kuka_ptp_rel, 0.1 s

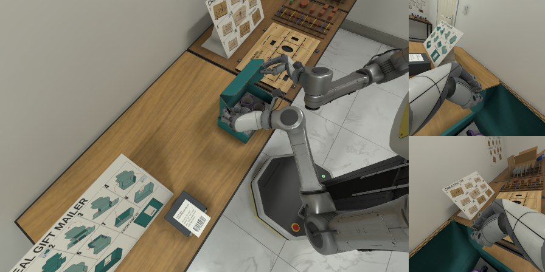R joints 6 24 -58 113 -45 -86 149, 519 -127 917, 76 31 -58, 38 -92 0, 0, tips 17 41 134, 26 55 135, 8 54 135, -11 47 60. L joints -5 11 -44 111 -52 -73 136, 519 127 916, 76 -31 -57, -38 -92 0, 0, tips 18 -45 134, 27 -58 135, 10 -57 134, -11 -47 60. Torso joints 834. Base. Camera 332 471 1548, 28 -30 -91, -79 -62 -4

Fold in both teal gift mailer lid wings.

R: SET_index({index_x -0.1, index_y 0.9, index_z 1.1})
